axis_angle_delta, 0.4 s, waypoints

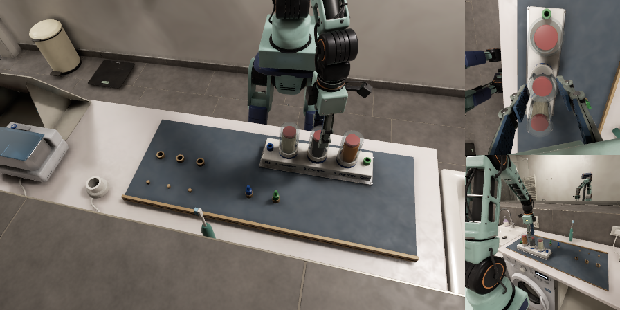R 466 129 164, 0 0 -100, 96 28 0, 56. Base. Camera 1085 81 914, -55 -19 -81, -20 97 -9

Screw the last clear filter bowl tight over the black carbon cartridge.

position: -0.1 0.1 0.2; rotation: 0.01 0.00 -1.00 48.9; gripper: 4.6
base: 0.0 0.0 0.0
